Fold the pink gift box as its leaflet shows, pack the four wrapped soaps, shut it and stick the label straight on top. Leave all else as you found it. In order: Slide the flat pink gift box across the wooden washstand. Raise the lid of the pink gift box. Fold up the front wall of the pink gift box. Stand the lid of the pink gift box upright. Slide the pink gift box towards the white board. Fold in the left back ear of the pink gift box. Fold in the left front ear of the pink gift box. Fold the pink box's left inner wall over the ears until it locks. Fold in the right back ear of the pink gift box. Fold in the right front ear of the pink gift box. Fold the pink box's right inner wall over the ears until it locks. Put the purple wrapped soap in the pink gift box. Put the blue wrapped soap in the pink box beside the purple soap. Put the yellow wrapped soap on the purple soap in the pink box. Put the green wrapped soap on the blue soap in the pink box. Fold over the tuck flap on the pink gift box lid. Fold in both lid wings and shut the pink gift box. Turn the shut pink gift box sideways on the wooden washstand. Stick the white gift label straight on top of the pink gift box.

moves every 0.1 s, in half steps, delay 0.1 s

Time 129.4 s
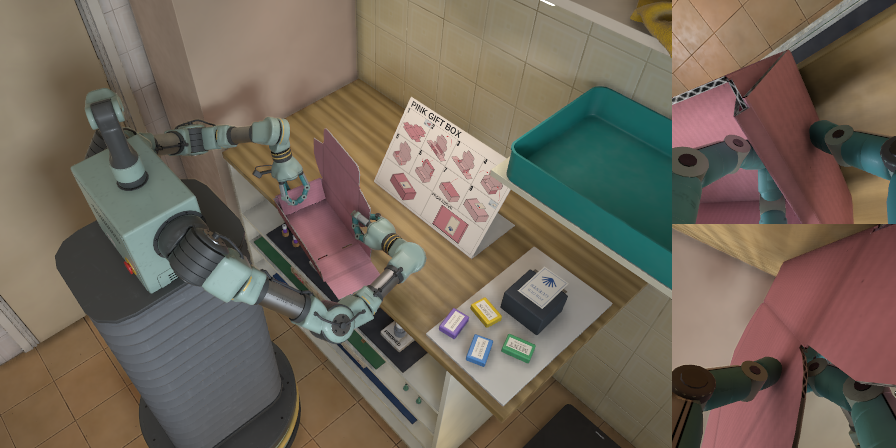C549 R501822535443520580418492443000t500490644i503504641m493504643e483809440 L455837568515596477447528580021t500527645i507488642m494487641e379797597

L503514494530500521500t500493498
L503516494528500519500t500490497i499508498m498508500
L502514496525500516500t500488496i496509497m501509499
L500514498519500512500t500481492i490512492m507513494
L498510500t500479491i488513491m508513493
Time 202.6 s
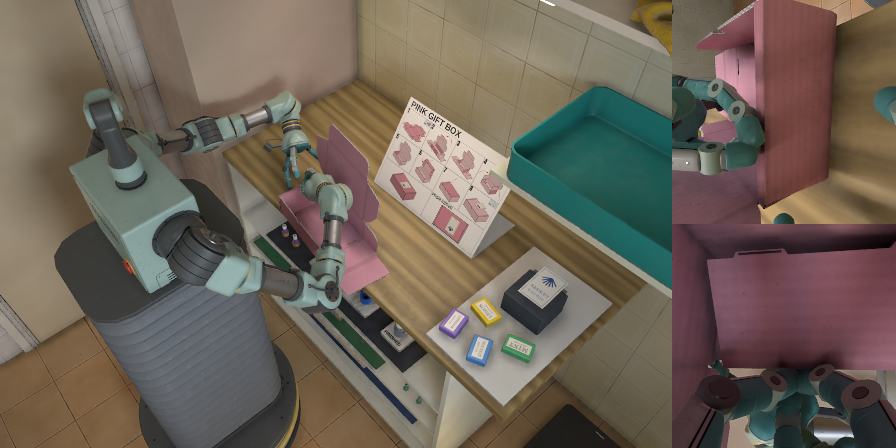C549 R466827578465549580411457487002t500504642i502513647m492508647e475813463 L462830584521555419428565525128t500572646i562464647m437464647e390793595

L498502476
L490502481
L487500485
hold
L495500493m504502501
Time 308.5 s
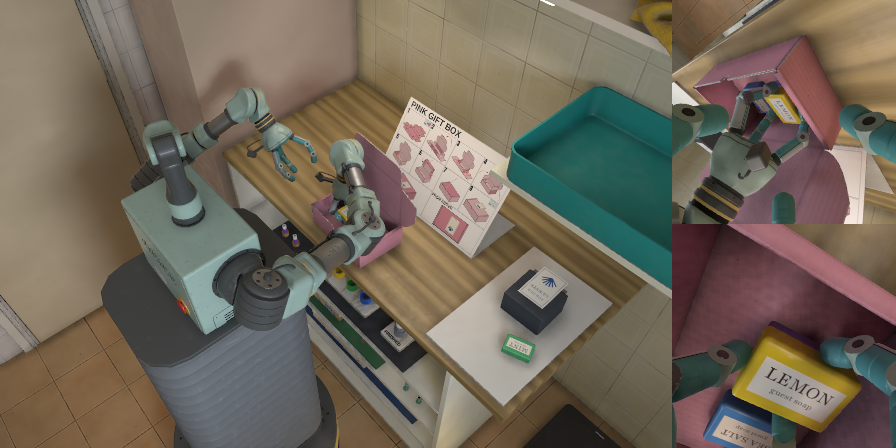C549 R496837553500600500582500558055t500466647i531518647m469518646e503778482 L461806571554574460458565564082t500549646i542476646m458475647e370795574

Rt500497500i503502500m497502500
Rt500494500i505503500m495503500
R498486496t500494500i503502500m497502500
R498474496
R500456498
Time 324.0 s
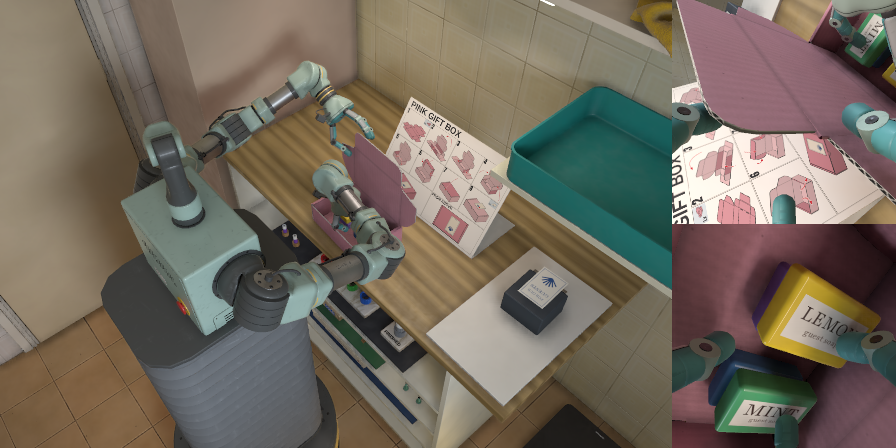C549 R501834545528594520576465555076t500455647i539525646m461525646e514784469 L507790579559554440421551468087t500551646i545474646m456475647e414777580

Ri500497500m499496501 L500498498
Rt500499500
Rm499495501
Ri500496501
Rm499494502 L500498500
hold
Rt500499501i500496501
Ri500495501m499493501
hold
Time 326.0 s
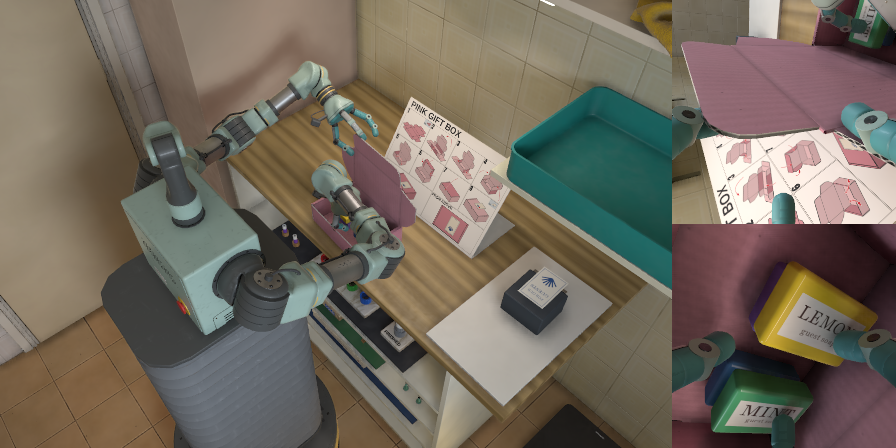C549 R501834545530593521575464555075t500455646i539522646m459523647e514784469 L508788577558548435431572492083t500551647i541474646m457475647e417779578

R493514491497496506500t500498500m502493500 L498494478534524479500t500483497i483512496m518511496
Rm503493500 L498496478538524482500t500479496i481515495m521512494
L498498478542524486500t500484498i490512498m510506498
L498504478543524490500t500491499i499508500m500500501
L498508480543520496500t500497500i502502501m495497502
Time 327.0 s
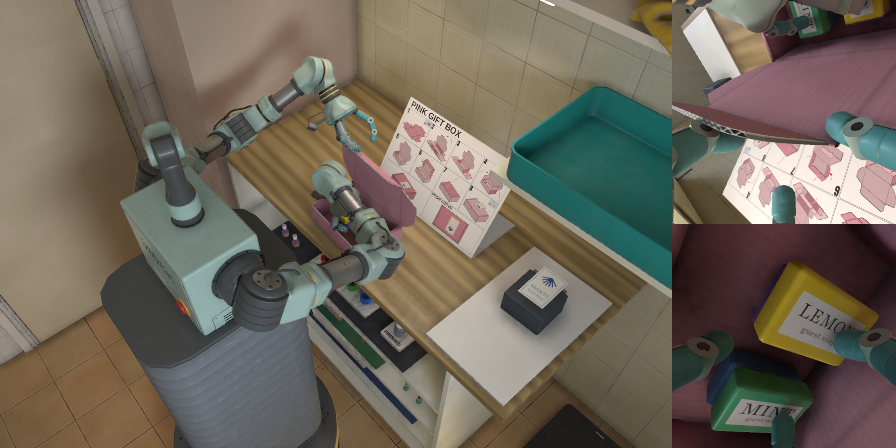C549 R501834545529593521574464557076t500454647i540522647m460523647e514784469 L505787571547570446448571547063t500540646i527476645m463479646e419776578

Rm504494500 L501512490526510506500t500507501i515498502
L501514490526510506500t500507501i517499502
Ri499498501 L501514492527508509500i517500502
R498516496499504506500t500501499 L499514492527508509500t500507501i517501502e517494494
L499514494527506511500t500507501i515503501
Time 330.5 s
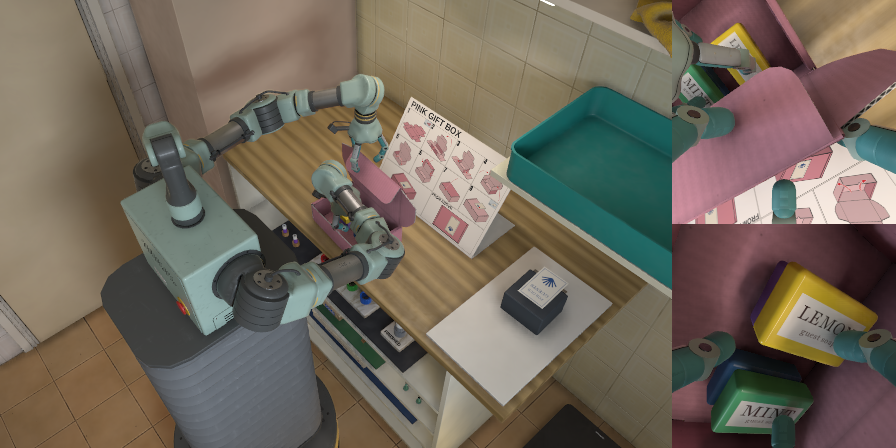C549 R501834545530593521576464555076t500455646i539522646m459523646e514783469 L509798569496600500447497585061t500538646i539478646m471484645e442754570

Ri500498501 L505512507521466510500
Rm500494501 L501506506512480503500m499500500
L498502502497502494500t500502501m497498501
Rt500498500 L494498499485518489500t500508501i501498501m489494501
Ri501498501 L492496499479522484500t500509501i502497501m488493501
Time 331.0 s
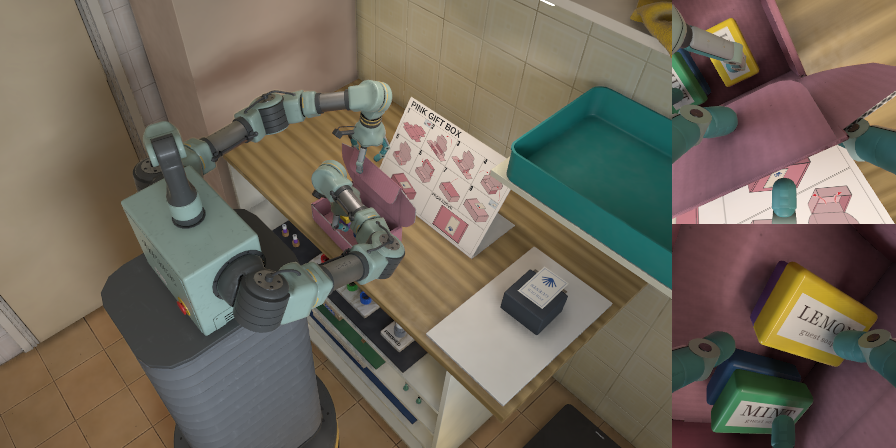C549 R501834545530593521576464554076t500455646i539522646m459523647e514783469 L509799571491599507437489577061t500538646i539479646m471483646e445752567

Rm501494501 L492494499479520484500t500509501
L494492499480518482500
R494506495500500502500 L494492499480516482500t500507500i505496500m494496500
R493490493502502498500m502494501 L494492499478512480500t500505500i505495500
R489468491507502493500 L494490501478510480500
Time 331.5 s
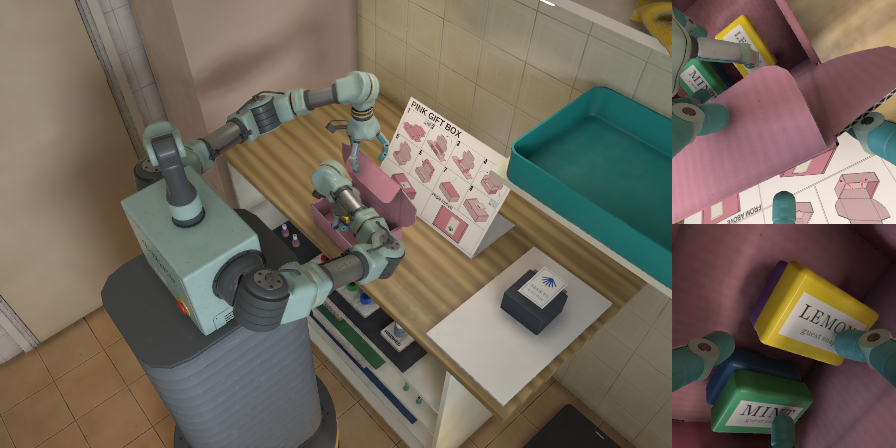C549 R501834545530593521575463555076t500455646i540522647m459523647e514783469 L509798570503600492449508586083t500550647i544475647m458476646e439756572

R481444486511502487500i499499500 L494490499478506480500i502497500m498499500
R472424479516502479500t500499501i499501500m501502500 L494488499478504482500t500505500i506495500m494497500
R464422473516502475500i499502499m500505499 L494486499478502482500
R476434456514492479500t500493500i506505499m493508499 L496486502480500482500i505497500
R504450436509478487500t500485499i514509499m486511499 L498486504480498482500
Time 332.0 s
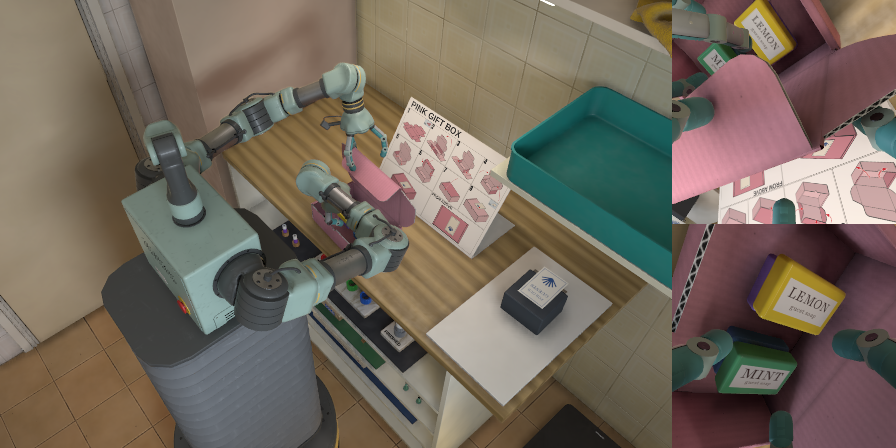C549 R497822542541586529570449550075t500453647i539522647m461521647e516778470 L508796570516595475456530585099t500556647i552470646m451472647e433761575

R532466417505464494500t500478500i520512500m480513500 L497488506478496482500t500505500i504497500m496497500
R549472406502456498500i517510500m483510500e570516374 L497484508476492482500i504498500e482528504
R551476404502452500500t500489500 L497484510475490484500t500506500i505497500m495497500
R551474406502452498500 L497484512477490486500m496498500
R549470412502452498500 L495486514481490488500t500505500i503498500m496498500
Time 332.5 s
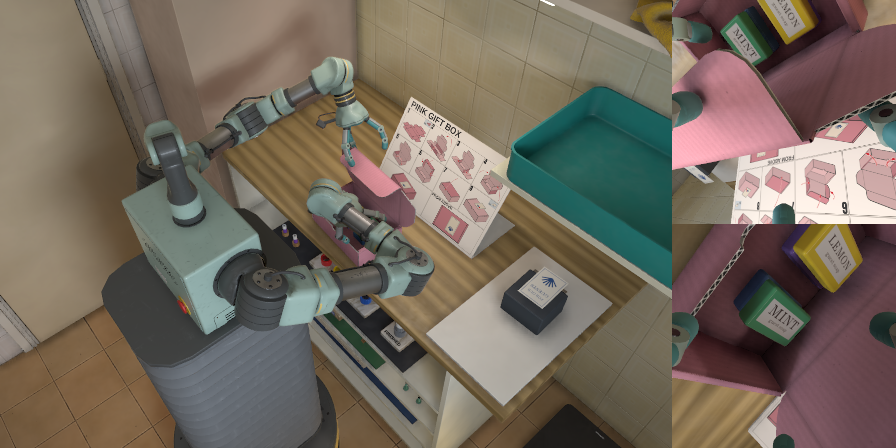C549 R504815525534583543552445565125t500429647i561535647m439535647e529777452 L508793572530587461457549576112t500562647i558466646m446469647e427766577

R550460418500454498500 L495486514485490489500
R553448429500452498500t500501500 L495488514489490491500t500504500i500501500m497498500
R554436439500452498500 L495490512490492495500i499501500
R555428445502452498500 L495492512492494497500t500502499i500501500m497498500
R555424449502452498500 L495494510496494502500m498499500
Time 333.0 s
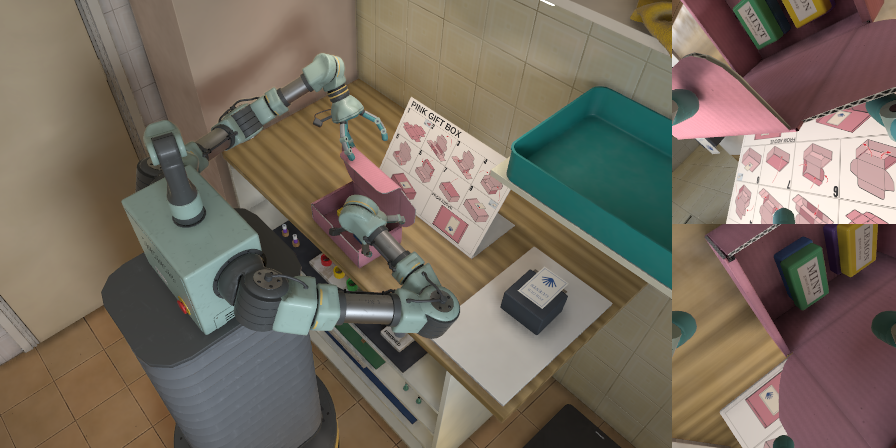C549 R515806510518583553527444578126t500429647i562535647m438535647e538773422 L507791575538580454456559567120t500568647i559465646m442466647e423769579

R554422457502452498500e508458414 L495494510t500502500i501499500m498499500
R555422467500452498500e506460436 L495494508500496504500i501499500m498499500
R553428491502452498500e505470470 L495496510500496504500t500503500i502499500m498499500
R552436519502452498500e505478511 L495498508502496504500m498499500
R548446549502452498500 L495498506t500501500
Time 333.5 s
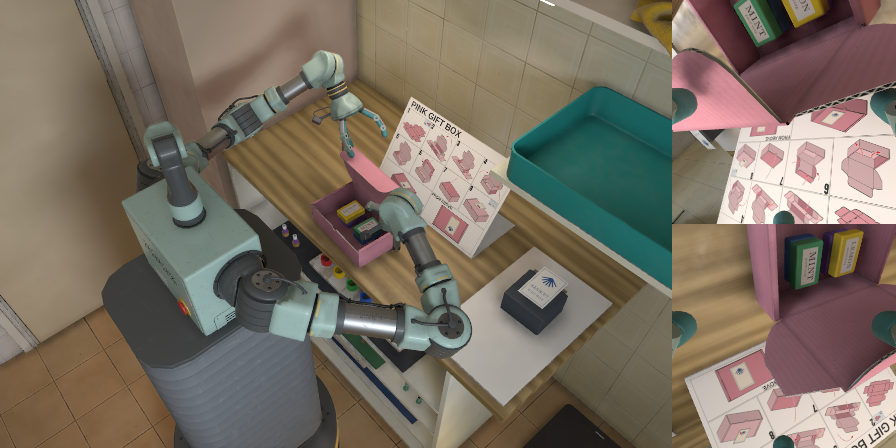C549 R526790503499582557498443582126t500429647i562535647m438535647e541764404 L507790577538580454452559565125t500571647i561465646m439465647e423767579

R548450567502452498500 L496498504502498502500
R547454579500452498500 L496498502
R549454581502454498500
R543460578502454496500
R535472572502458496500
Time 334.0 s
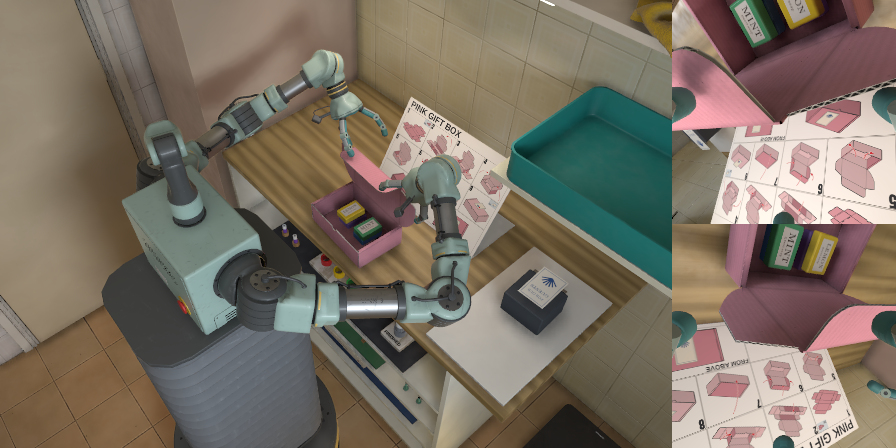C549 R536780518479581554470442576126t500429647i562535647m438535647e542759419 L507790578537581455451558565126t500571647i562465646m438464647e423767579

R520494564502466496500
R502520558
R494530546
R492524525500500500500
hold
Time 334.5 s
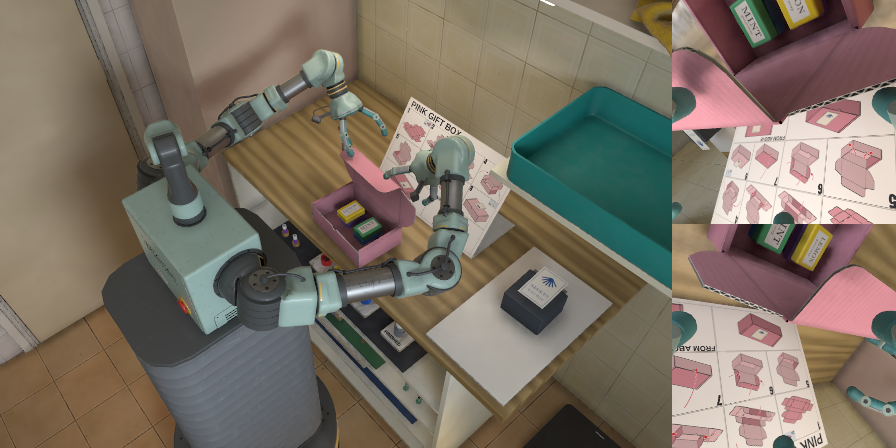C549 R539781531470581550455442568126t500429647i562535647m438535647e540758437 L507790578537581455451558565126t500571647i562465646m438464647e423767579

hold
hold
hold
R493510505 L496498498
R489522513 L494498497
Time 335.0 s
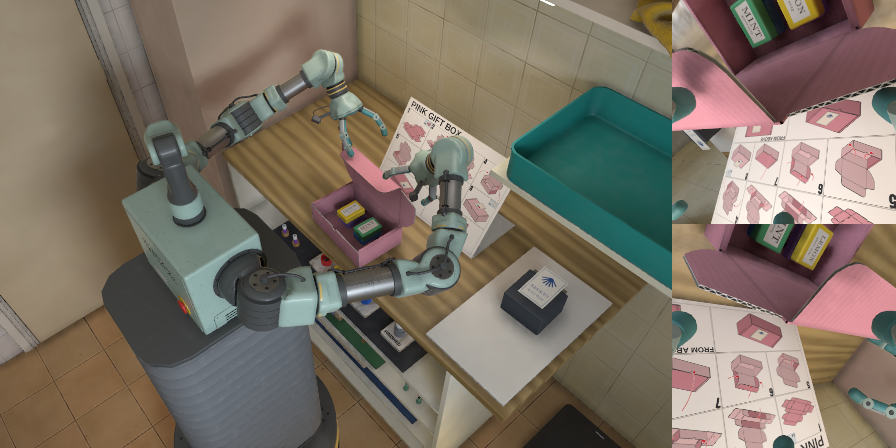C549 R539782532470581550456441568126t500429647i562535647m438535647e539759438 L507790578537581455451558565126t500571647i562465646m438464647e423767579

R480540522
R477546526498500500500t500503500i497499500m503499500 L494498495t500497500i497501500m503502500
R476542518496500498500t500506500i492496501m507496501 L495504493504500502500t500494501i492504502m506504502
R481530506490500495500t500502500i498499500m501499500 L491510489507500507500t500496500i497502500m502501500
R484518498485498491500t500502500i496498500m503498500 L491514487515502511500t500497501i495503501m504502501
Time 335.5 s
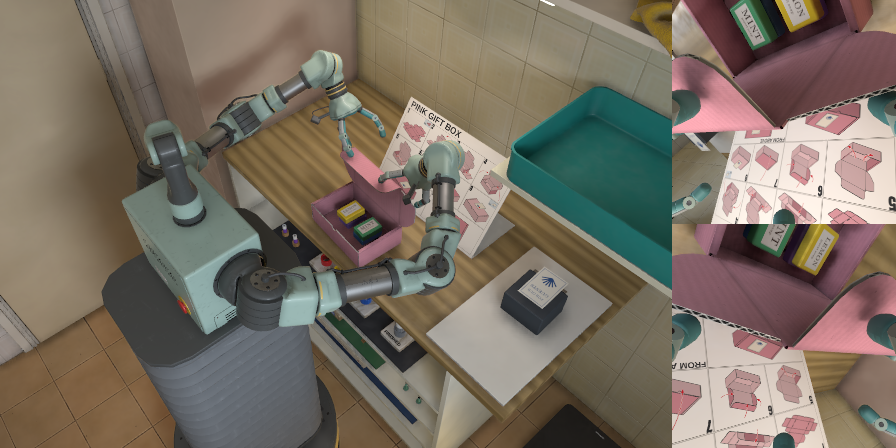C549 R535791536471582549455443569117t500433647i557533647m442533647e537763441 L506791578537582456450557565118t500567647i557466647m442466648e422767580

R488514497479496488500t500509501i488493501m512493501 L493514487521506516500t500491501i487508501m513507501
R488514499473494485500t500518501i477486500m523487500 L497514490522506520500t500498499i498501499m502501499
R492516499471496485500t500520500i475485499m525486499 L499514490524504522500t500499499i499501499m500500499
R496516500469500485500t500520498i475484496m524487496 L499514492522498524500t500500499m498499498
R496516498469504487500t500492499i510504499m488507499 L499514494524496524500i495504500m504503500
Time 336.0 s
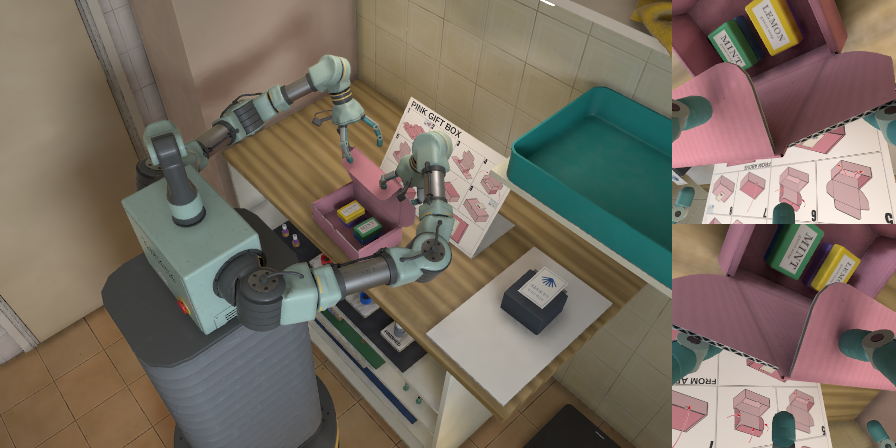C549 R533795536477591534449459576074t500452648i539524647m465520647e536759447 L505795576524591467446541574108t500563647i553469647m447469647e425764579

R496516498469510487500t500485499i518508499 L498514496524490524500t500489500i483510499m516510499
R498516498469514487500t500496499i509503500m492505500 L498514498524488524500t500485500i478513498m520512499
R498516498469518487500t500499499i508503499m495503499 L498512500522482524500t500477498i473515495m527515495
R500512498471522489500i502501500m499501500 L498512502520478522500t500491499i486509498m510506498
R498508496477526490500t500499500i499500500m496502500 L498510502518474518500t500505500i500501500m493496501
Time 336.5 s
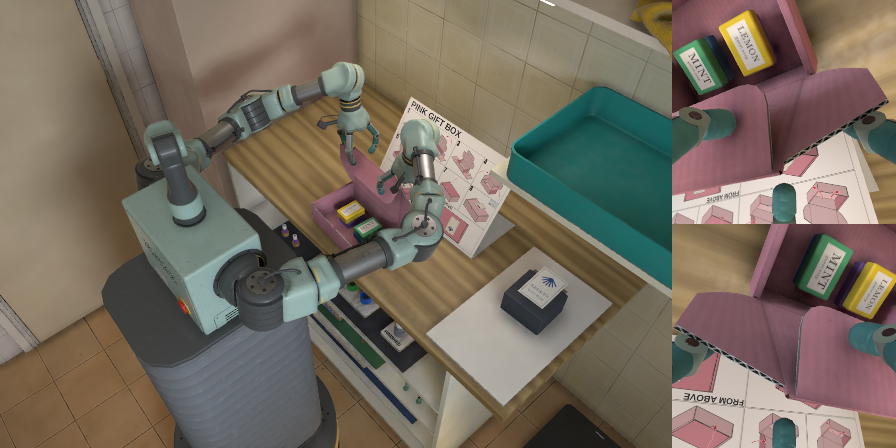C549 R533798535487598515452480586091t500446646i548527647m456525647e532752457 L504798576510598483436520574070t500548647i538478646m467481646e431759577

R499506494483528492500t500501500i495498500m499500500 L494508501515472513500t500510501i506497501m486492503
R497502490488530495500t500504500m505497499 L490506499509470511500i506496501m488493502
R493502487494530499500t500510500i489494500m513492499 L486506497503468506500t500501500
R489500485498534502500t500518498i479489498m523487496 L484504494500466504500i502495501m496498500
R487500485500534504500t500524496i470484494m528484492 L483504492498464500500i498498501m501500500
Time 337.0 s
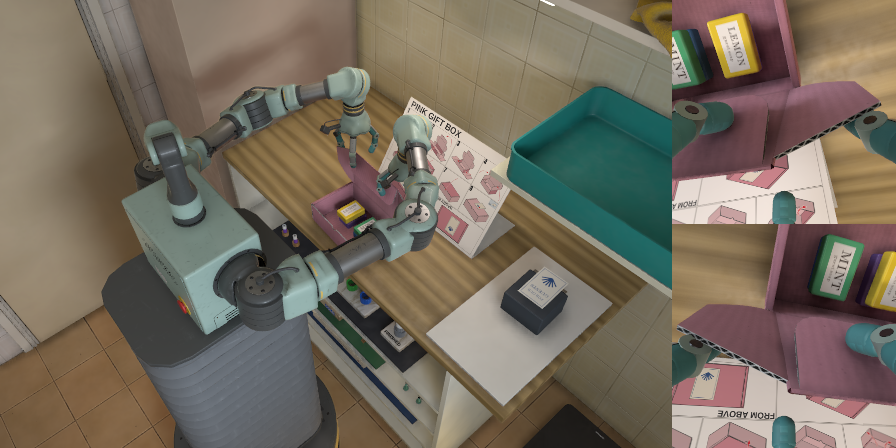C549 R533800534494600504472494596081t500451646i546526647m461522646e530748461 L503800577502600493420506559081t500550647i542479646m458476647e433756576

R485500485503532506500t500514498i478488496m515491496 L481502488494468497500t500499500i499497501m501500500
R485498485505528509500t500507499m505497499 L479500486490472497500t500497500i497500500m502501500
R483498484511520509500t500500501i492498499m495503503 L479500484486480495500t500491499i489506498m510506498
R481496486513514511500t500496501i497501500m489507504 L482498482483486492500t500482497i478513495m521512495
R481496488517510514500t500490502i504505501m483510504 L484498480481492488500t500474494i470518489m530518489
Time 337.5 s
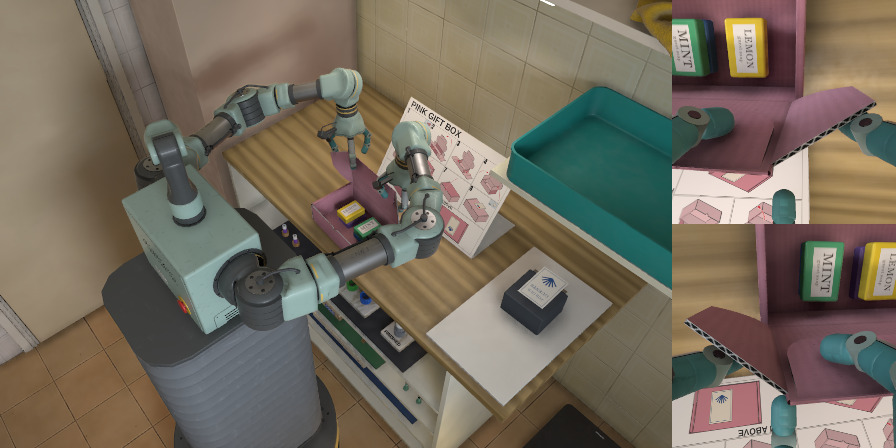C549 R530801531490599509491490599048t500466645i533516646m478512643e533748456 L499801576505599488409510541070t500545646i536479646m464479646e427756579

R479496490519506516500t500493502i502505501m489507503 L486496481479494486500t500478495i476514492m523513492
R479496490523504516500t500493502i503506501m493504502 L486494483477498484500t500491498i491504498m505503499e469534509
R479496490525500516500t500497501i500505500m499501500 L485492485475500484500t500501501i502497503m494496505e469534507
R481498492528498519500t500498501 L487492485474502481500t500505502i508494504m489494506e469538505
R480498494530498519500i498503500 L490494483474502479500t500506503i510492505m489493505
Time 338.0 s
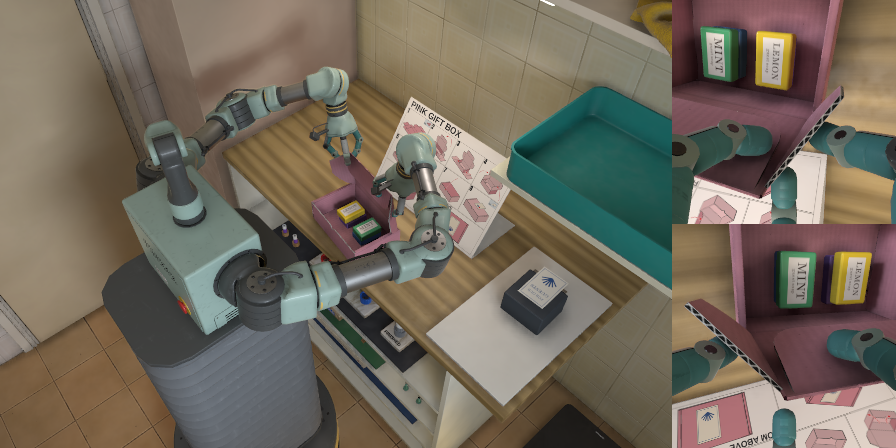C549 R526800530480595523496475597067t500459647i538519647m465520647e537753447 L496801572516595473410525537030t500528644i518492642m482490642e419761582

R482498494532498519500t500507499i489496498m509495498 L492494483472504477500t500509503i513490504m486492504
R484498494533498517500t500516496i479490494m518489494 L491496485472504477500t500506502m491495502
R486498495533498515500t500524492i469485488m527484489 L491498487474504477500t500506501i508493501m494497501
R488498497531498515500t500521493 L489500487476502478500i502498500m499499500
R486498497531498513500t500515496i483493495m510494497 L489500485478502476500i499500500
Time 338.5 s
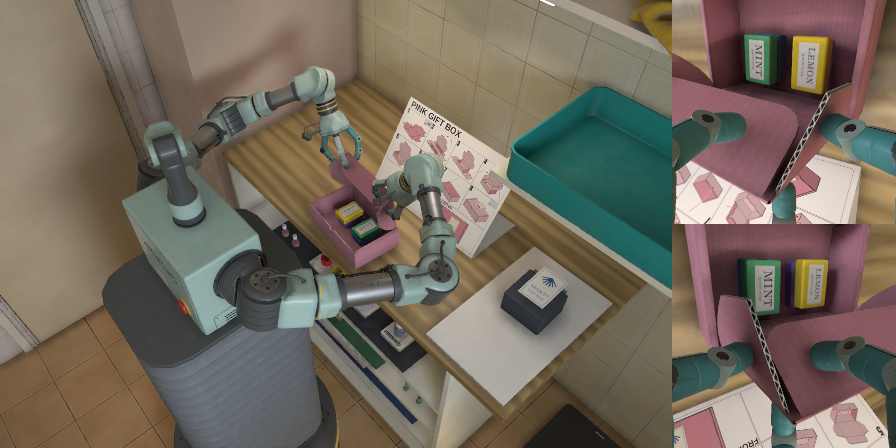C549 R523800529468584543498454589030t500472643i522510642m485509640e539763436 L495800569530584455417546532058t500537646i533481646m469482646e412769583

R486498497529498511500t500506500i496500501m503498501 L489500485480502476500i497502500m501501500
R484498494527498507500t500500501i503502502m501500500 L489502485484502476500t500495499i494503499m506504499
R482500494524500504500t500496500i505504501m500500499 L491504485488502479500t500493499i494503498m507504498
R486500497516500502500t500495499i505504500m499501498 L493504489t500493499i495503498m507504498
Rm499501499 L497502492495500491500t500499501i502499501m497498501
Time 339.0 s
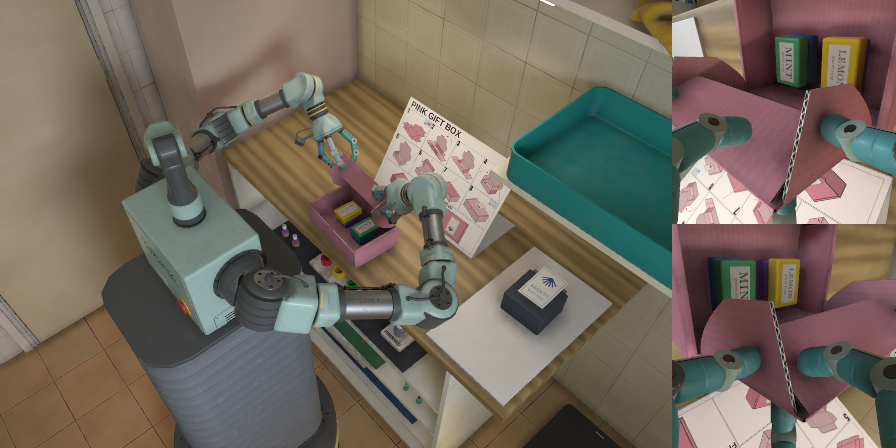C549 R520800529462572558501438578029t500473644i520509642m484509641e538773427 L493800567542573445426562527049t500535646i527484645m474485645e404777583

hold
R494500499502500500500
hold
Rt500501501
R494500499500500500500t500499501i502501500m498501500 L501500494502502500500t500501500i503499500m497498500
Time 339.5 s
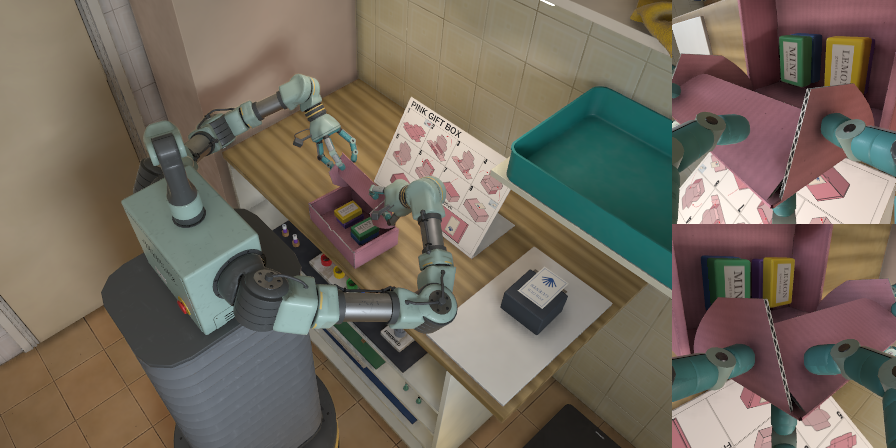C549 R520800529463571560500436577034t500470643i523510642m483510640e538775425 L493800567543571444428564525054t500536647i530483646m470483647e402779582

R486500497496502496500t500498501 L492500495506502501500
R478500494495502491500t500496501i504503501m496502501 L486500497512504501500t500503500i504498500m496498500
R481500492491502487500t500492503i507505503m490506504 L486498499514504503500t500503500
R488498495489502489500t500490503i508506504m488507505 L490496501516502504500t500503500i502498500m498499500
R496498498491502491500t500489503i508507504m489507505 L496496502512500505500t500503500
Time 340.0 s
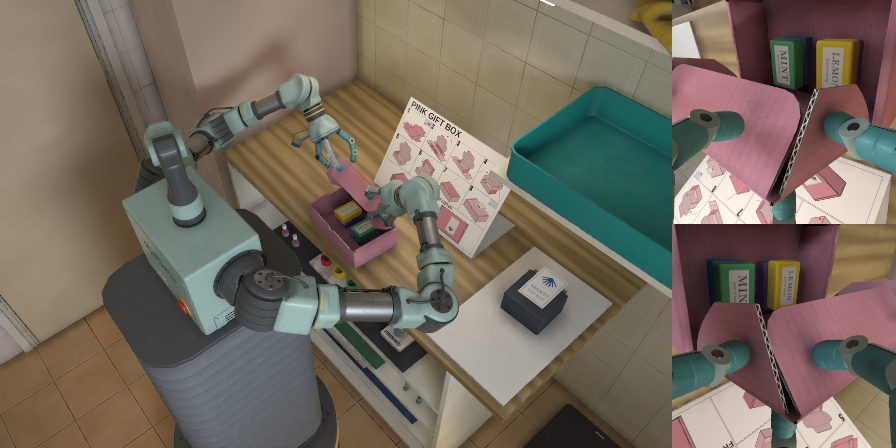C549 R518800528467574558498438578048t500464645i529514644m476514642e538774425 L491800566541575448427561531062t500539647i534481647m466481647e401778583

Rt500494502i504505503m495503503 L498496502t500499500i499501500m501501500
R498500500500500500500t500498501i501503502 L498498498498500500500t500494499i493504499m507504499
R496500500506500505500t500508499i491496499m507496499e492524499 L499498494492500495500t500493499i492505498m508505498
R492502499511500511500i491494497e489536493 L499500492485500493500t500493499m507504498
R490502501515500513500t500508498e487540489 L497500492483500492500t500493499i494504499m505503499
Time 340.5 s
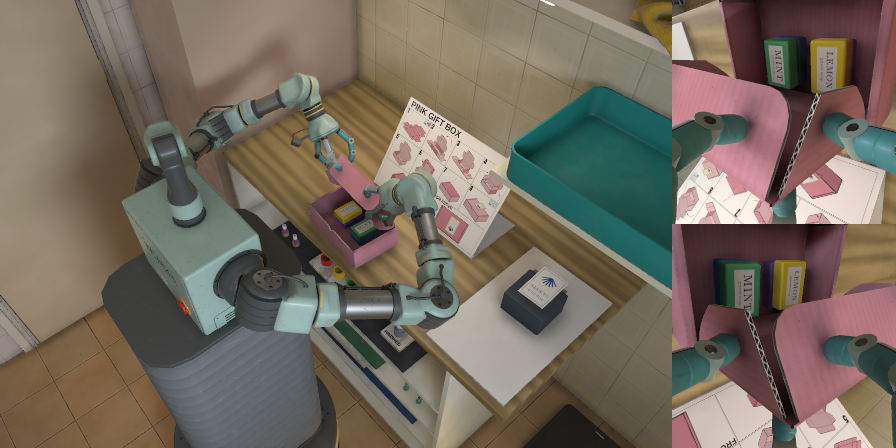C549 R518800528468576556497440580060t500459647i533519647m470517646e538772426 L491800567541576450427560532055t500538646i530482646m471483646e401777583

R492502499t500507499i493494498m505497499 L499500492487500493500t500494499i495503499m504502499
R496500500508500505500i495495499 Lt500495499
L499498494498500498500t500495499i496502499m504502499
Lm504501500
hold
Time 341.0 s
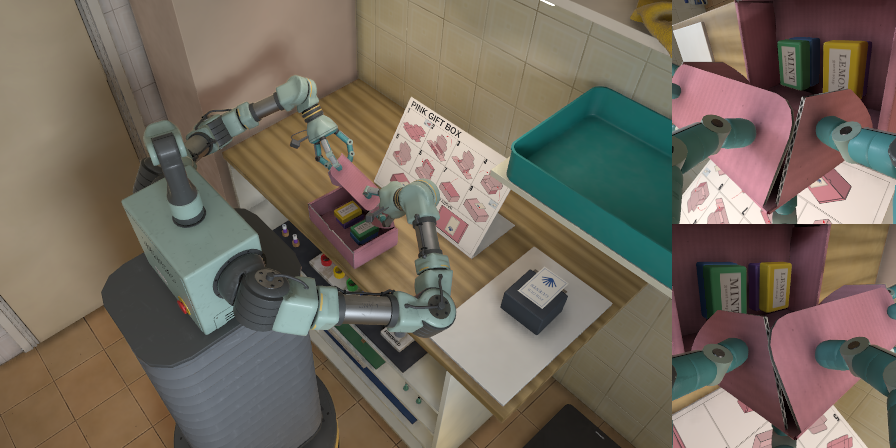C549 R517800528464570561501434575047t500465646i528516646m477513645e537777424 L491800566544570444430566527045t500533646i526485645m474486645e400780583

Lt500498500i498501500m502500500
R490502495503500494500t500502500i498498500m501500500 L493500491503500494500t500499500i499500500m501500500
R479508488509500487500t500499500i500501500m500501500 L483506484507500487500t500501500i501500500m500500499
R468514481516500479500t500500499i500501500m499500500 L474514477512502477500
R462520476523500472500t500501500i500499500m500499500 L466520473517502469500e440558480
R462524476525500468500t500501500i500499500m500499500 L464524473519502466500
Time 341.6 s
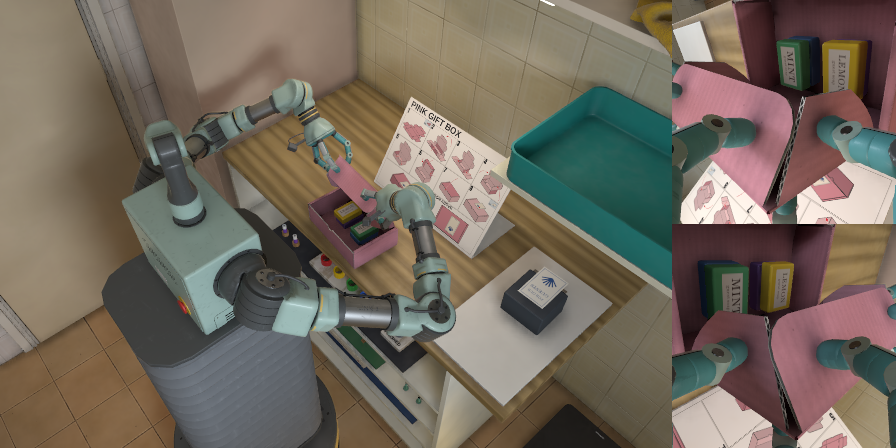C549 R515801527466570563498432574048t500464646i529516646m477514645e536780421 L490801565547570445432568529046t500533646i526485645m474486645e395783582

R462526476525500466500 L466526473522500464500m500500501
R466528479523500466500 L468526475521500466500t500499500
R468528481521500468500i499499500 L472528477521500468500
R471528483519500470500m501500500 L474528479521500468500
R473530483519502470500 L476530482521500470500
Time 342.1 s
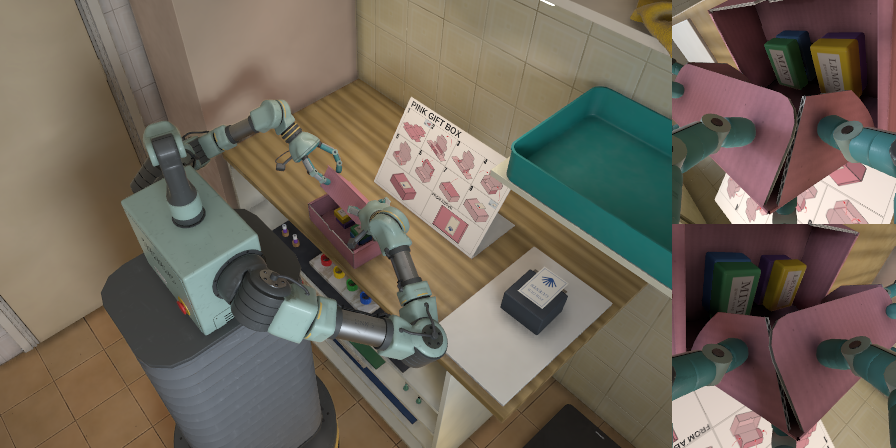C549 R508807523483563576480422560048t500464646i529516646m476514645e531790412 L483807560564563456452577541047t500534646i526485645m474485645e380795576

R475530484519502472500 L477528484519498472500
R479528486519502472500 L481528484519498474500e459554448
R481526488511502473500t500500501 L483524486520498480500t500498500e468548453
R483522490502504474500i498499500 L485520487523496486500e476536462
R485520491490510475500m501499499 L487518489526492498500i499499500e486520479
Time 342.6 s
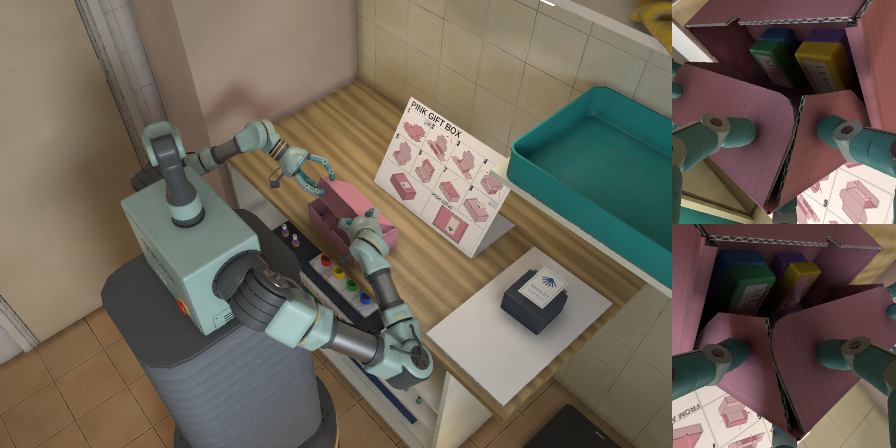C549 R504812520496555584464421550048t500464646i529516646m477514645e524801406 L478813557576555465467579553047t500534646i527485645m474486645e369806566

R485516493480514474500 L487514489531486507500t500498499
R485514493474518473500i498498499m501498499 L487512489535482513500
R487512493472520473500t500501499m502498499 L487510489535480515500
R487512493474522475500i499497499 L489512489533478513500m500500499
R487512493476522476500 L489512489531478511500i501500500
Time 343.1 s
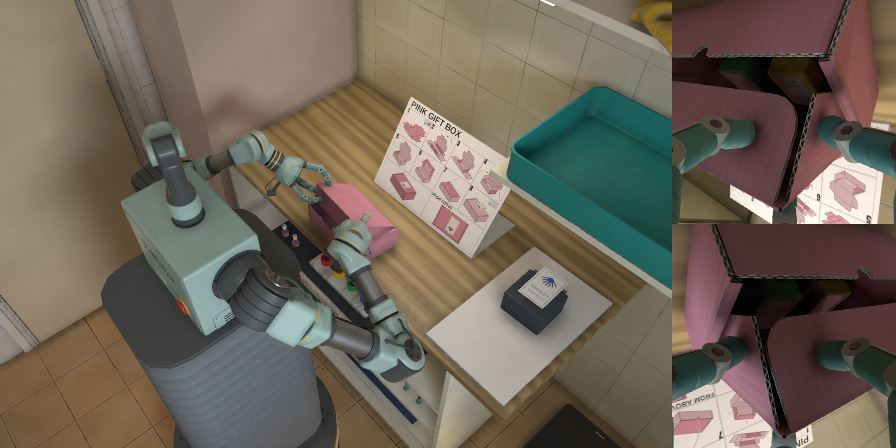C549 R501816518514563576455436562050t500463647i528517646m475514645e521805414 L476817556576564486459564565047t500533646i526484645m473485646e367808563

R487514493480520476500 L489514489529480507500t500501500
R489516491484518474500t500499500i500499500 L489514491528482503500
R489520491492514475500t500501500 L491518491524486498500i501500500m500500499
R489522491498510476500i500501500 L491520491523492494500
R491518491502506482500t500501500 L491516491517496494500t500501500
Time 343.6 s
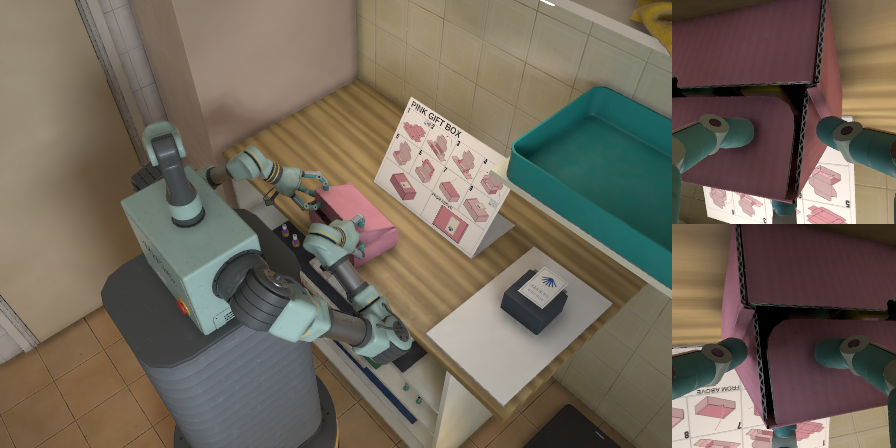C549 R500820517536568564454453576049t500464646i529515645m475515645e514811427 L474820555573568510447547570048t500533645i527484645m473485645e369813559

Rm504497498 Lm500500501
R498502496500500496500i500501500
Rm505496498 L500498498
hold
hold
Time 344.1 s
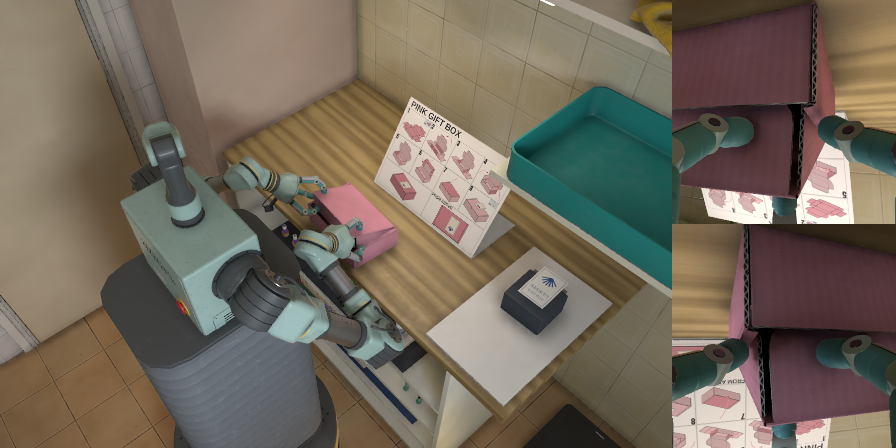C549 R499822516543564563452457577050t500465646i530516645m474515645e511813427 L473822554575565516447543573049t500534645i527484645m472485645e367816554

R499498494498494502500t500498500i501502500m504497498 L498500498500506502500t500502500i502499500m498499500
R497502488492486503500t500499500i500502501m505496498 L494502499501516508500t500500501i501500500m499500500e496480524
R498504484487478505500t500495500i504505501m497501499 L490504501501526512500t500505501i505497501m495497501
R500504482485472507500t500499500i502503501m498501500 L488504503500530516500t500501501i503498501m497498501
R502506482485470507500t500494500i507505500m491504500 L487504505500530516500t500507500i508495501m493495501
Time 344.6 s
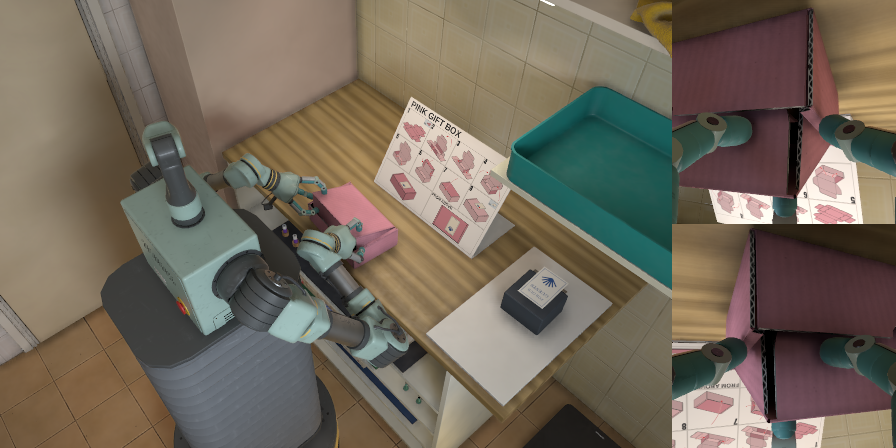C549 R499823515538567563448459575054t500463646i531518646m473516645e514811425 L472823555573567511451541576052t500536646i529483645m471484645e366814557

R504506482485470507500t500499500i502501500m495502500 L487506505500530516500t500502500i502499500m497498500
R502512484485470507500t500494500i505502500m492504500 L487510505500530516500t500506500i506497500m493495500
R502514484485470507500m493503500 L487516505500530516500t500504500m494496500
R503518486487470507500 L489518505500530516500m495496500
R503518486487470507500m497501501 L491520505500532516500t500502500
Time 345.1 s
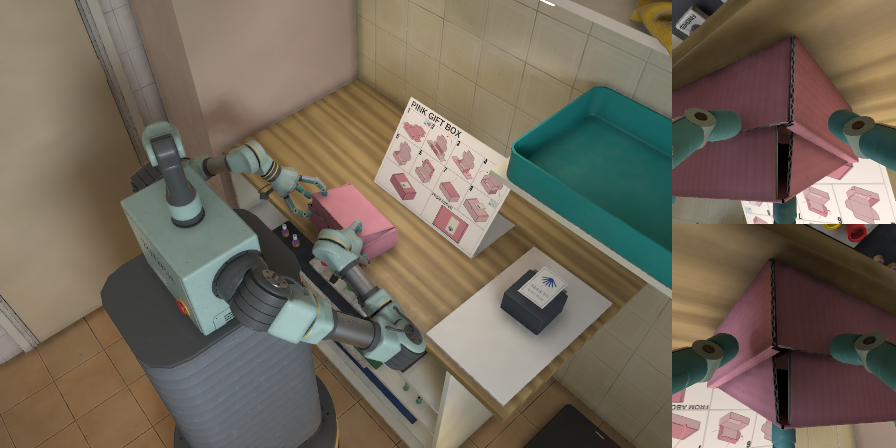C549 R498826511521576562434464566072t500457646i537522646m461522645e523802419 L469826556566575496464536586070t500543646i536479646m461478646e365804566

R505520490487474505500 L493520505501528514500m499498501
R503520492487478505500 L496520504501524512500m501499501
R503520494492484503500m501500501 L498520502501516510500
R500520496m502499501 L498520500m502500500
R498516496m502499501 L498516498m503500500e507512493
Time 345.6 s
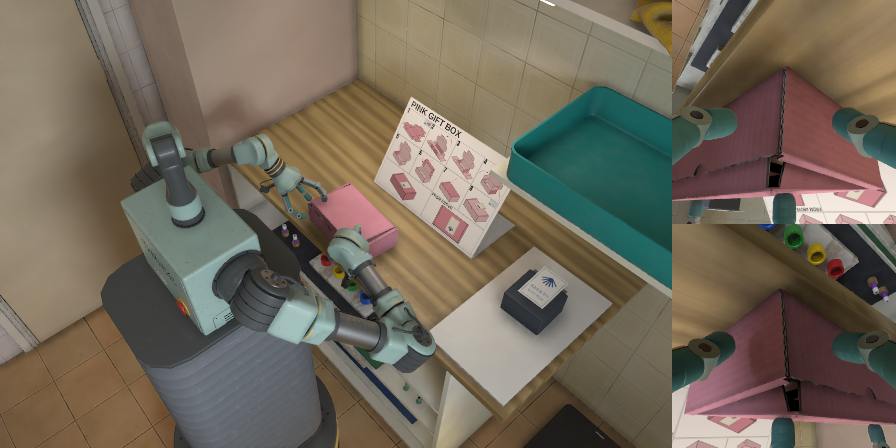C549 R499830510507581558424467556075t500455646i538522646m458523646e527797415 L467830557556581484478533592075t500544646i538478646m458476647e366800570

R498512496m503499500 L498512496
R498506498m503499500 Lm503501500
R498504498 Lm504501500
R498484496m504499500 L498484500
R497458492 L494456501m504501500
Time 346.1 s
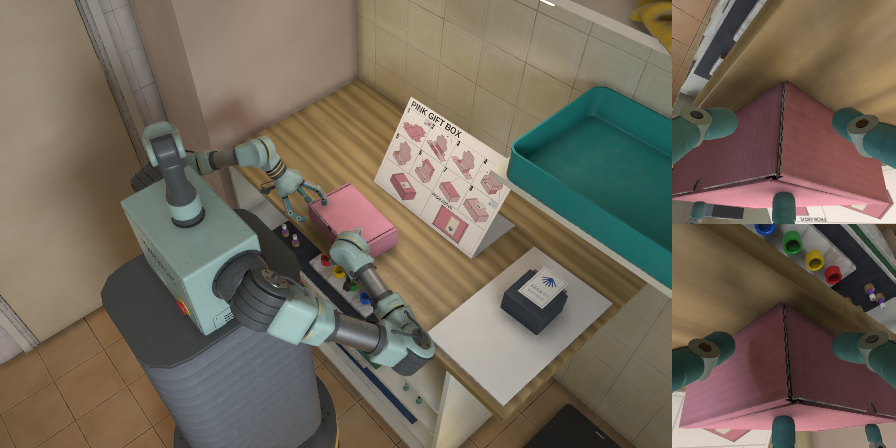C549 R499833509506582557423467555075t500455646i538522646m459523647e526798414 L467833557555582483479533592074t500544646i538478646m459476647e367801569

R497444490496508504500m504498500 L505436509503506506500
R497450492489520507500m501499499 L527432517509514515500m500501500
R495468493485530513500 L550438525516524524500
R496480498481536514500m499500500 L567446531519528528500
R498486498480538516500 L573450533521530532500m499500500
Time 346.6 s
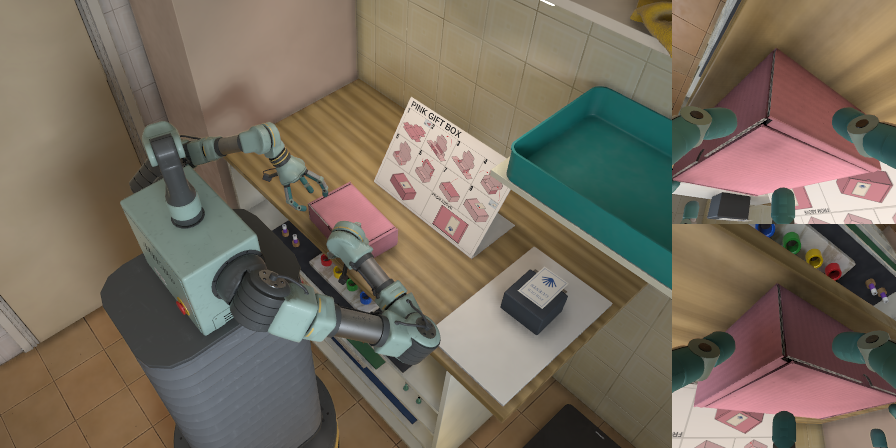C549 R498825508508585553430467563072t500455646i538522646m463522646e530793419 L470823559548586483483528594072t500544646i538478646m462478647e376793577

R498486498479540514500 L575452531521530532500
R496488498478540516500 L573462535521530532500e642438508
R494486497479542514500 L570480541521532532500e633450493
R496488498480542516500 L568502549521532532500
R496488500481540514500 L567516553521530532500
